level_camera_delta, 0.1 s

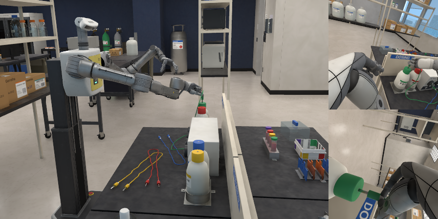R 257 487 2114, 90 42 -12, 13 0 99, 0, tips 18 40 123, 19 59 124, 7 48 68, -11 46 60. L 24 366 2492, -10 64 -76, -99 0 14, 104, tips 9 10 133, 25 -112 135, 7 -113 135, -11 -113 131. Base. Camera 772, -1 27 96, 100 3 0

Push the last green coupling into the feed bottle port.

R499500500500500499500t501507498i501493497m500500500r500500500 L500500500t500500500m500500500 B500500500
